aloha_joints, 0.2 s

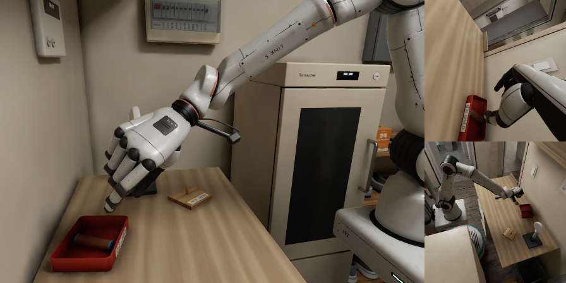R joints 20 14 112 64 44 -156, 698 -81 151, 51 -17 -84, 51 85 14, 43, tips 21 21 177, 21 111 178, 9 60 103, -14 58 90, -30 54 82. Torso joints 510. Base. Camera 653 449 419, -22 -93 -28, -97 23 3
[0.345, 0.250, 1.949, 1.118, 0.774, -2.724, 0.32, 0.021, 0.021, 0.177, 0.021, 0.111, 0.178, 0.009, 0.060, 0.103, -0.014, 0.058, 0.090, -0.030, 0.054, 0.082, 0.510, 0.000, 0.000, 0.000]

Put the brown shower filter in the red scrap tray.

[0.339, 0.113, 2.072, 1.207, 0.774, -2.710, 0.33, 0.022, 0.021, 0.177, 0.021, 0.111, 0.178, 0.009, 0.062, 0.105, -0.014, 0.058, 0.092, -0.030, 0.054, 0.083, 0.510, 0.000, 0.000, 0.000]
